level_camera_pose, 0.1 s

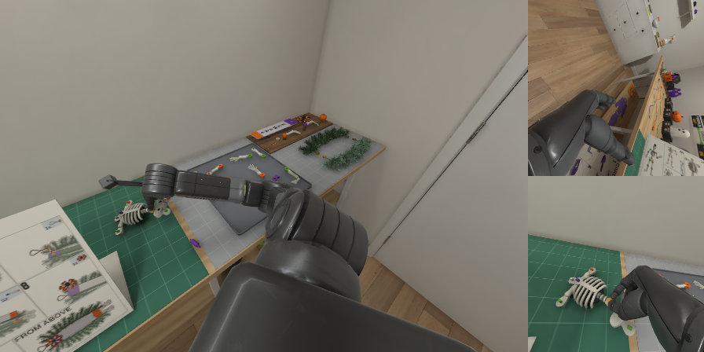R -351 490 405, -34 93 -10, -35 -2 94, 0, tips 15 38 124, 17 55 125, 7 44 67, -10 40 59, -21 40 54. L -592 452 -510, -93 6 35, 26 -57 78, 96, tips 15 12 123, 21 -106 124, 4 -106 125, -13 -107 122, -28 -104 102. Base. Head -69 41. Camera 554, 1 66 75, 100 -2 0
R412622351466593490465498594000t500500500i500500500m500500500r500500500l500500500 L352613123407506535526443578096t500500500i500500500m500500500r500500500l500500500 B500500500 E500500

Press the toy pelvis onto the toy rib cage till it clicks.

R417622352466593490465498594000t503523490i503477489m500500497r500501498l500501499
